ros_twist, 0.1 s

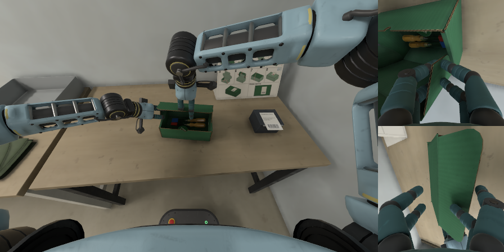R 507 5 240, 41 -4 -91, -91 8 -41, 87, tips 19 -37 131, 19 66 131, -19 24 130, -19 -37 131. L 543 132 129, 53 -49 -69, 38 87 -33, 0, tips 19 6 130, 19 -9 131, -19 -10 131, -19 5 130. Base. Head 0 52. Camera 129 1 564, 61 0 -79, 0 -100 0

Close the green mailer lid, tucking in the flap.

right_twist: {linear: {x: 0.000, y: 0.000, z: 0.000}, angular: {x: 0.00, y: 0.00, z: 0.00}}
right_gripper: {position: 0.087}
right_thumb: {thumb_x: 0.000, thumb_y: 0.000, thumb_z: 0.000}
right_index: {index_x: 0.000, index_y: 0.000, index_z: 0.000}
right_middle: {middle_x: 0.000, middle_y: 0.000, middle_z: 0.000}
right_ring: {ring_x: 0.000, ring_y: 0.000, ring_z: 0.000}
left_twist: {linear: {x: 0.000, y: 0.000, z: 0.000}, angular: {x: 0.00, y: 0.00, z: 0.00}}
left_gripper: {position: 0.000}
left_thumb: {thumb_x: 0.000, thumb_y: 0.000, thumb_z: 0.000}
left_index: {index_x: 0.000, index_y: 0.000, index_z: 0.000}
left_middle: {middle_x: 0.000, middle_y: 0.000, middle_z: 0.000}
left_ring: {ring_x: 0.000, ring_y: 0.000, ring_z: 0.000}
cmd_vel: {linear: {x: 0.000, y: 0.000}, angular: {z: 0.00}}
head: {pan: 0.00, tilt: 0.00}
